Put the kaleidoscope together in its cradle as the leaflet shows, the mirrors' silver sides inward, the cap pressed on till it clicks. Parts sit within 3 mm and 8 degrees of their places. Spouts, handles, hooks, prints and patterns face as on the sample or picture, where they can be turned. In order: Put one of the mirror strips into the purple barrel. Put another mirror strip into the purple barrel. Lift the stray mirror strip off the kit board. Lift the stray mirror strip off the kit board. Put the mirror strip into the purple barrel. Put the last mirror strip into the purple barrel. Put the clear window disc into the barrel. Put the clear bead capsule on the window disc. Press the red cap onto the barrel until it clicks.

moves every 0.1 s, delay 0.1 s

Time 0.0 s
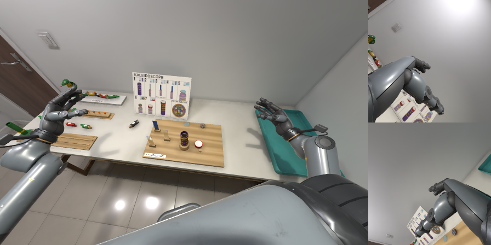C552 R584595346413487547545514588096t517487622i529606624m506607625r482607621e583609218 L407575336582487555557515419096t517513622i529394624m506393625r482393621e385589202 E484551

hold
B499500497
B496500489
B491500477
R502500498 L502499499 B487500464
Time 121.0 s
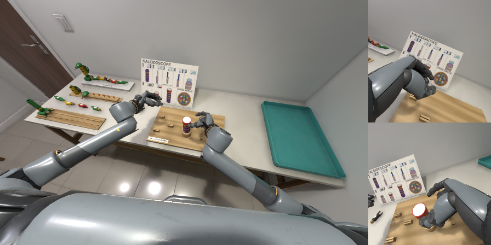C555 R515625344434561543560510579041t517507624i527585625m506544574r487540566e592613240 L468620372577557527533500406016t517469624i525436625m506437624r487460566e386590263 E505554

R515487489
R509492493
R503496497
hold
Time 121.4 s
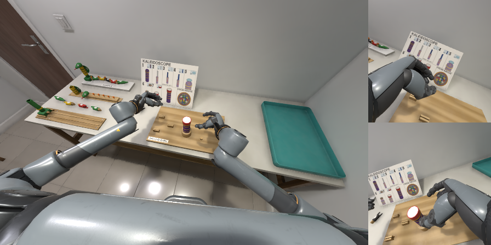C555 R522619339434561543560510579041t517507624i527585625m506544575r487540567e598609235 L468620372577557527533500406016t517469624i525436625m506437624r487460566e386590263 E505554

hold
hold
hold
hold
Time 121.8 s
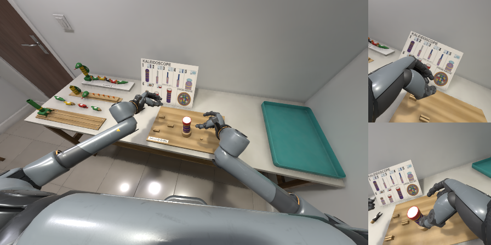C555 R522619339434562543560510579041t517507624i527585625m506544575r487540567e598609234 L468620372577557527533500406016t517469624i525436625m506437624r487460566e386590263 E505554

hold
hold
hold
hold
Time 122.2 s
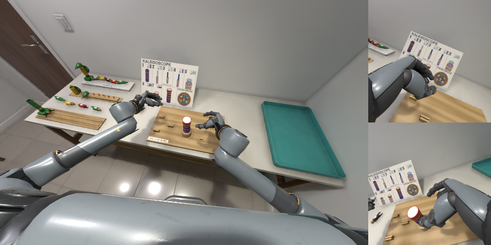C555 R522619339434561543560510579041t517507624i527585625m506544575r487540567e598609234 L468620372577557527533500406016t517469624i525436625m506437624r487460566e386590263 E505554

done
